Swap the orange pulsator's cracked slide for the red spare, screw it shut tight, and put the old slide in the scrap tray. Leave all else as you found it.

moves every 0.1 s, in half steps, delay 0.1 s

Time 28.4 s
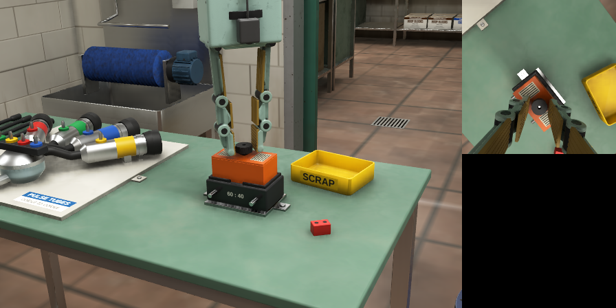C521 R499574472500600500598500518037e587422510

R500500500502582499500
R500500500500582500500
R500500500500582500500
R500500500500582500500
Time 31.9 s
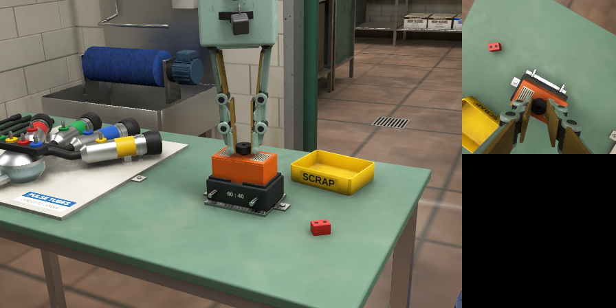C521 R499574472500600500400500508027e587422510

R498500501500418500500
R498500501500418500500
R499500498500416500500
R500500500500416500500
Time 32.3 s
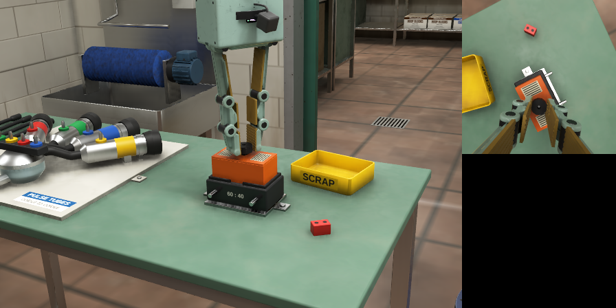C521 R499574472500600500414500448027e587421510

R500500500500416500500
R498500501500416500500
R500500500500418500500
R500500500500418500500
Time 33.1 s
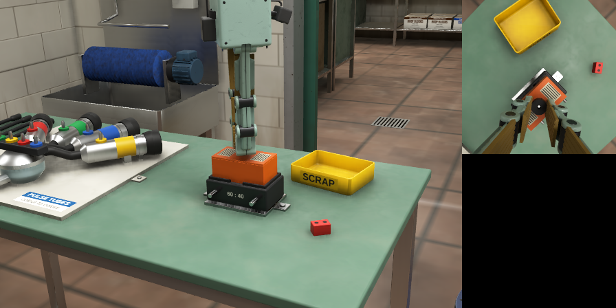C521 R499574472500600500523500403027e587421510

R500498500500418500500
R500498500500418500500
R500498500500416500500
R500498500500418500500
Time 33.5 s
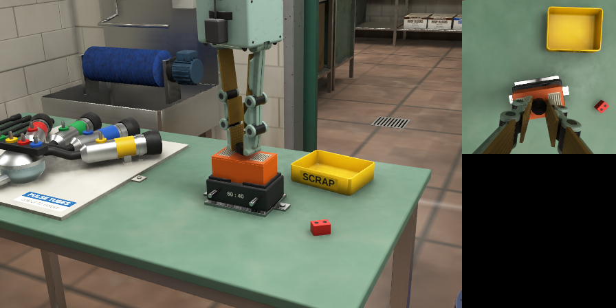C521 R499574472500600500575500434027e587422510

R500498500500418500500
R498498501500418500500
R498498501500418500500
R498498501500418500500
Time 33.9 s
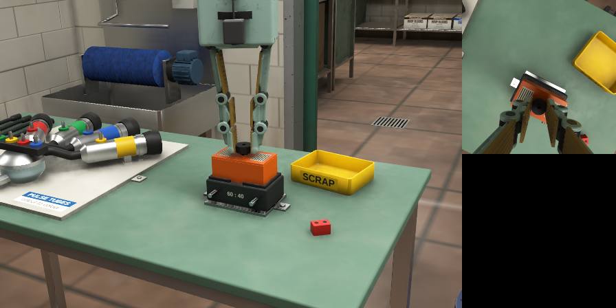C521 R499574471500600500600500498027e587422510

R500498500500418500500
R498498501500418500500
R498498501500418500500
R498498501500418500500
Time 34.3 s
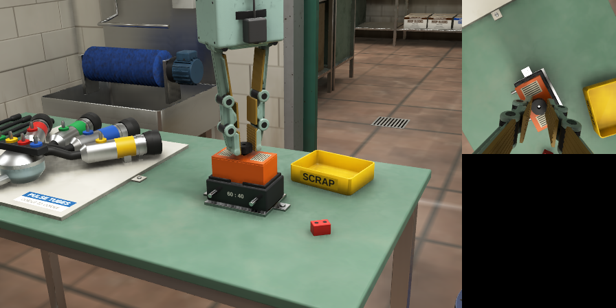C521 R499574471500600500586500550027e587421510

R498498501500416500500
R498498501500416500500
R498498501500418500500
R498498501500418500500
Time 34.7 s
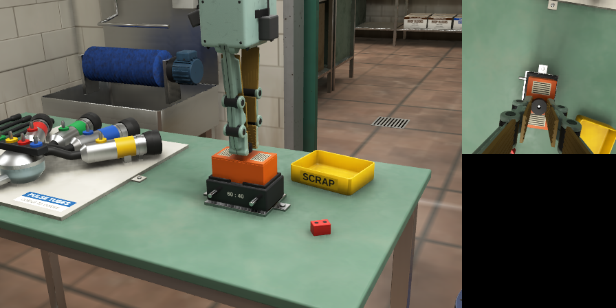C521 R499574472500600500540500592027e587421510

R498498501500418500500
R498498501500436500510
R498498501500470500500
hold
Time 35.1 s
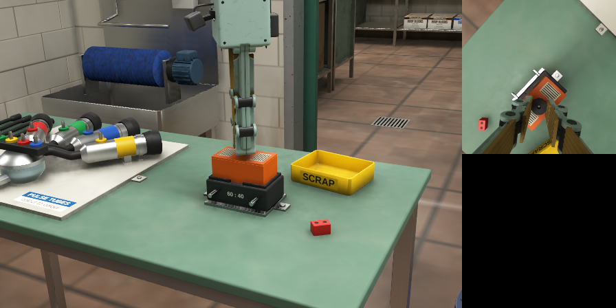C521 R499574472500600500484500599027e587421510

R500500500500500500500
hold
hold
R502502499500536500500
R502502499500570500500
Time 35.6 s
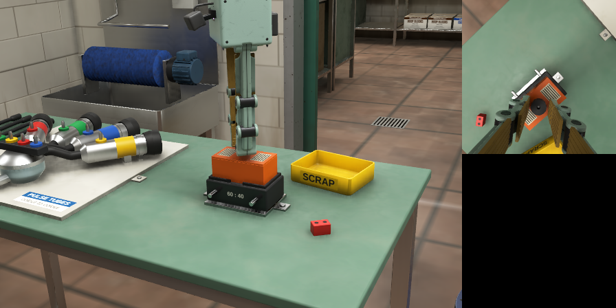C521 R499574472500600500484500599037e587421511

R500500500500582500500
R500498500500582500500
R500500500500582500500
R500500500500582500500
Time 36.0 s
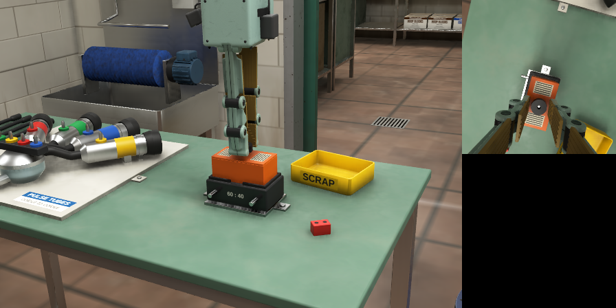C521 R499574472500600500544500590037e587421511

R500500500500582500500
R500500500500582500500
R500500500500582500500
R500500500502582499500
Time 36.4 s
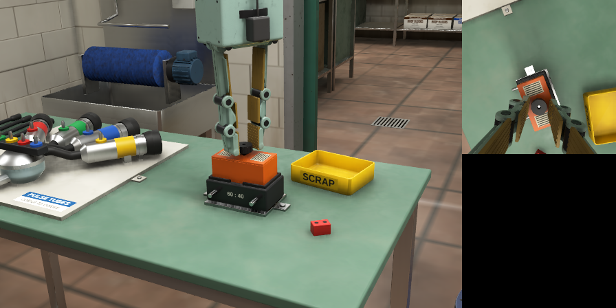C521 R499574472500600500588500547037e587421511

R500500500502582499500
R499502498500582500500
R500502500500582500500
R500500500500582500500
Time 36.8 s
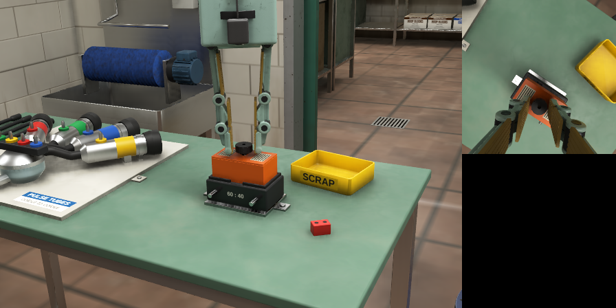C521 R499574472500600500599500487037e587422510

R500500500500582500500
R502500499500582500500
R502500499500580500500
R500500500500580500500
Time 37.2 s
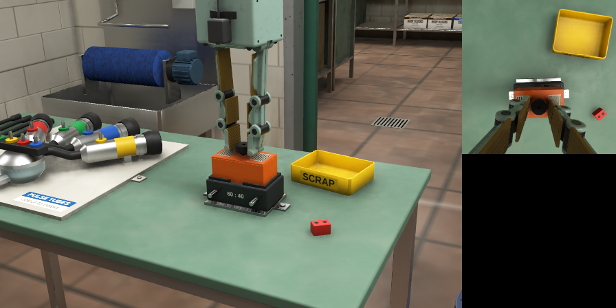C521 R499574471500600500573500432037e587422510

R500500500500582500500
R500500500500582500500
R500500500500582500500
R500500500500582500500
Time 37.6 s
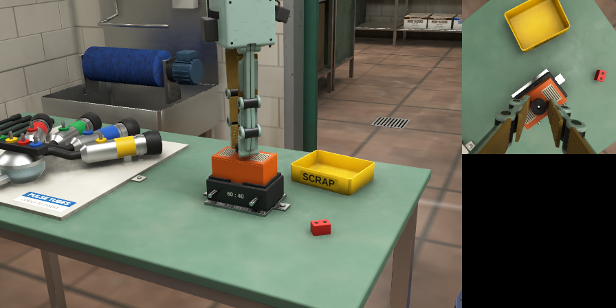C521 R499574471500600500520500402037e587421510

R500500500500582500500
R500500500500582500500
R500500500500582500500
R500500500500582500500
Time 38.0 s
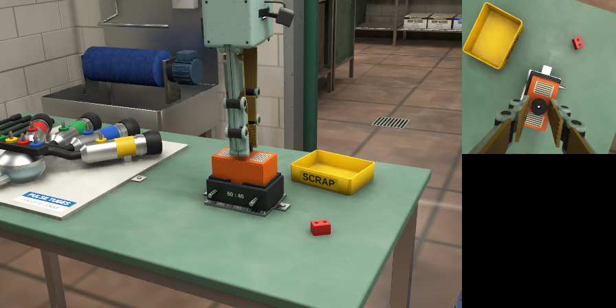C521 R499574471500600500459500409037e587421510

R500500500500582500500
R500500500500582500500
R500500500500582500500
R500500500500580500500
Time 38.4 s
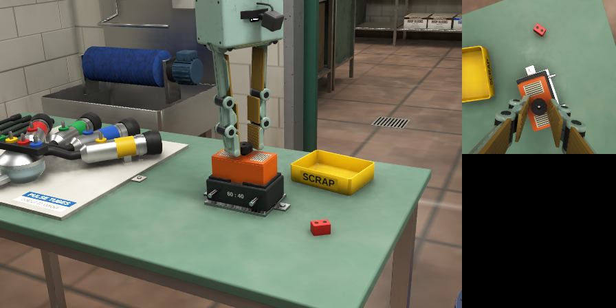C521 R499574472500600500414500450037e587421510

R500502500500582500500
R500502500500582500500
R500500500500564500500
R500498500500530500500
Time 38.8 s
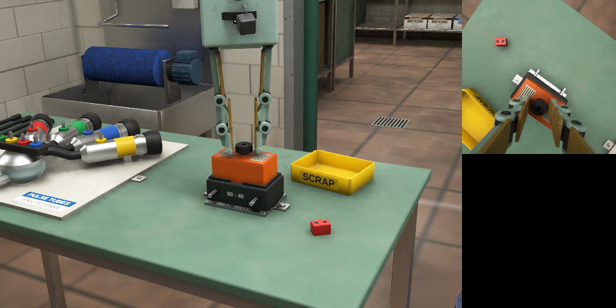C521 R499574472500600500401500512037e587422510

hold
hold
R502500499500498500463
hold
R500500500500500500500
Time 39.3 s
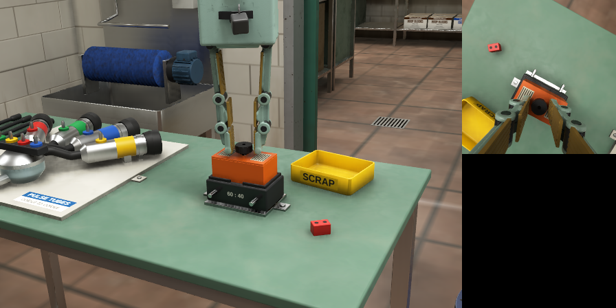C521 R499574471500600500401500515037e587421510

hold
hold
hold
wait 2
R502500499500466500500
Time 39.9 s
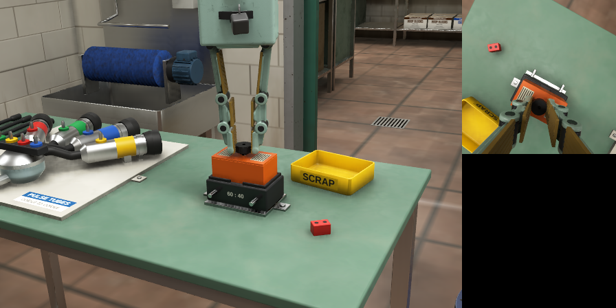C521 R499574471500600500401500515027e587421510

R502500499500432500500
R500500500500418500500
R500500500500416500500
R500500500500418500500
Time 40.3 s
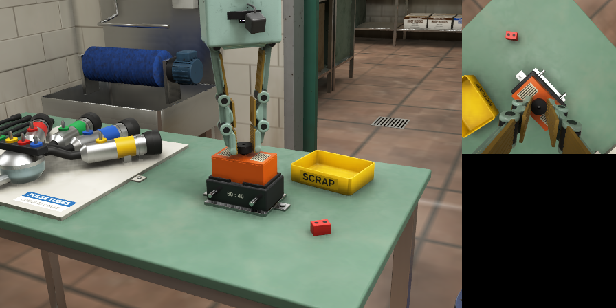C521 R499574471500600500403500475027e587421510

R500500500500418500500
R500500500500418500500
R500500500500420500500
R500500500500420500500
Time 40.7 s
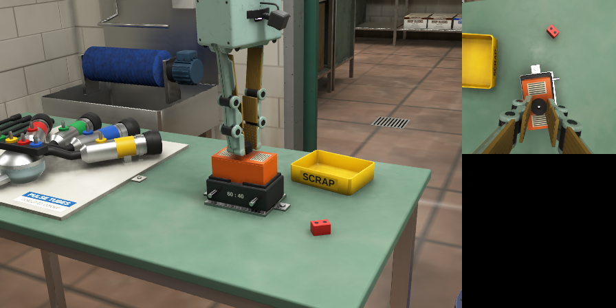C521 R499574471500600500436500423027e587421510

R500500500500418500500
R500500500500418500500
R500500500500418500500
R500500500500418500500
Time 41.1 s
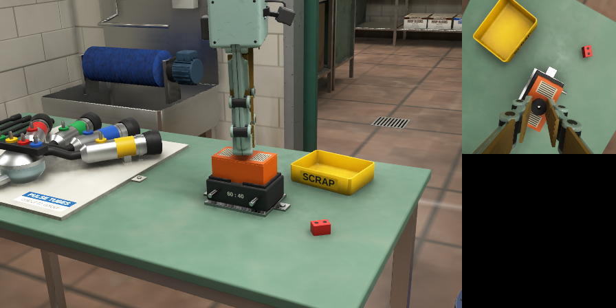C521 R499574472500600500500500400027e587421510

R499500498500420500500
R499500498500420500500
R499498498500418500500
R500498500500418500500
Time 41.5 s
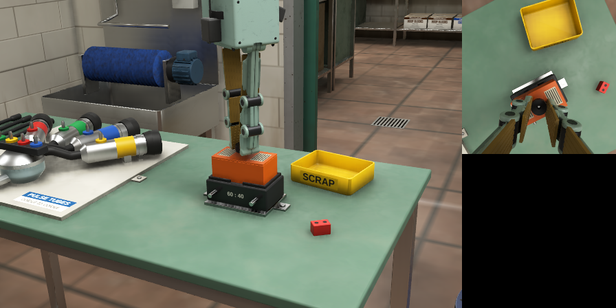C521 R499574472500600500551500414027e587422510

R499498498500418500500
R499498498500418500500
R501498497500418500500
R501498497500418500500
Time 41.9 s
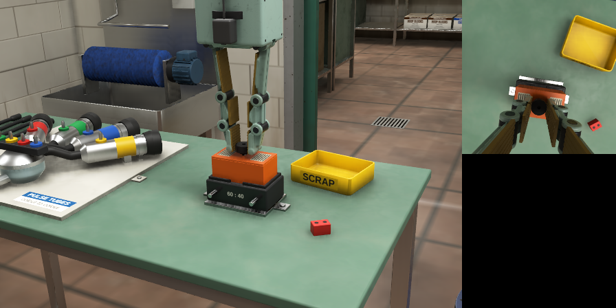C521 R499574472500600500592500460027e587421510

R499496498500418500500
R500496500499420498500
R502496499500420500500
R501496497500418500500
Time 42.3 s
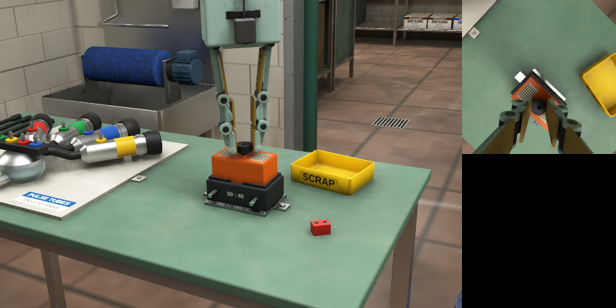C521 R499574472500600500598500520027e587421510

R501496497499418498500
R502496499499418498500
R502494499500418500500
R502494499500418500500
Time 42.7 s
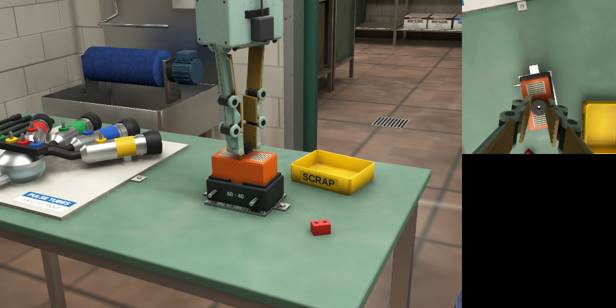C521 R499574472500600500568500573027e587421510

R502494499499418498500
R502496499499418498500
R499500498500420500500
R499500498500438500500
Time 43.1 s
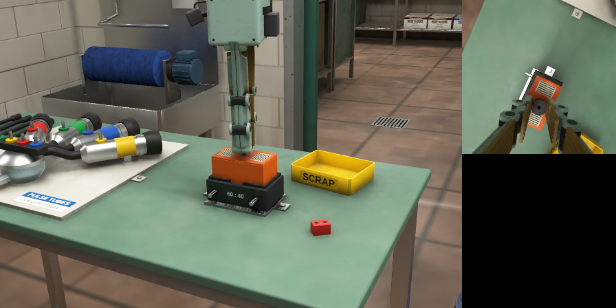C521 R499573472500600500513500599027e587421510

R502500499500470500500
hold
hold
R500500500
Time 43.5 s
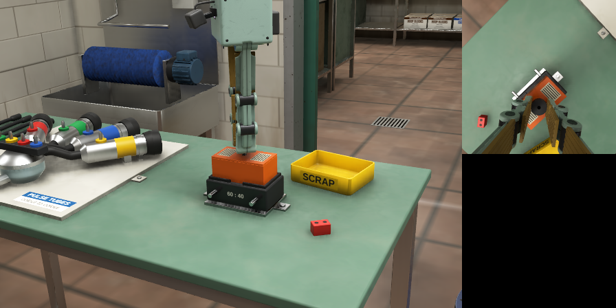C521 R499573471500600500484500599027e587421510

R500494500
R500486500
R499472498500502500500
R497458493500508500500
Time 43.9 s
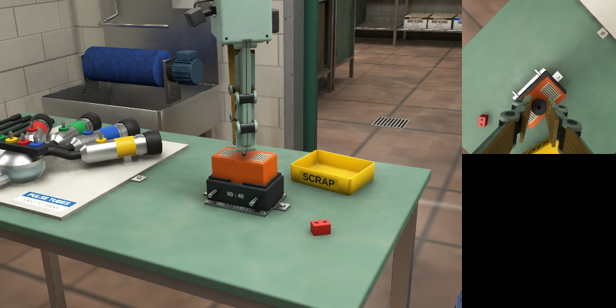C521 R499572471500600500484500599027e588420511

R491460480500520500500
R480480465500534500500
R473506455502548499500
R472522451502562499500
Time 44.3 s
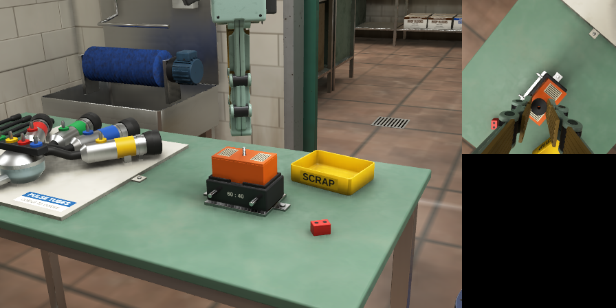C521 R497564467500600500499500600028e589419509

R474530452498570501500
R476536456499570503500
R478538460499570503500
R478538460499572503500
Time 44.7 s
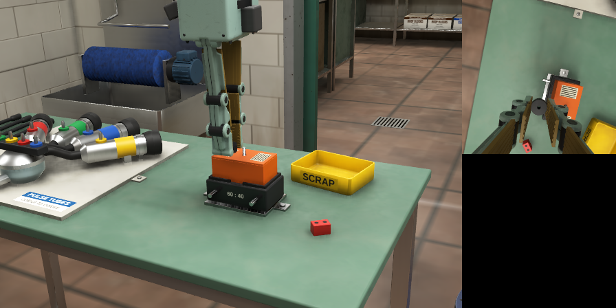C521 R491571456501600501552499585027e583433501

R477540462499570503500
R479542463499570503500
R479546463499570503500
R482548464499570503500
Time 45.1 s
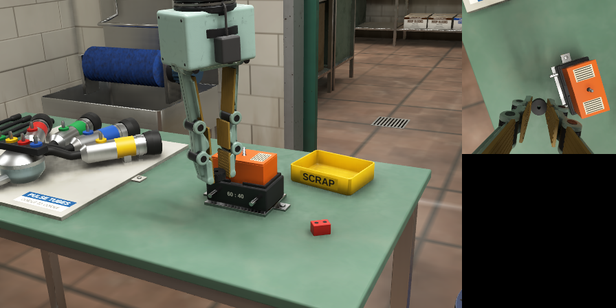C521 R487579449501600501585498552027e579441497

R484552468499562503500
R484556474497548503500
R487554482497532503500
R494542492
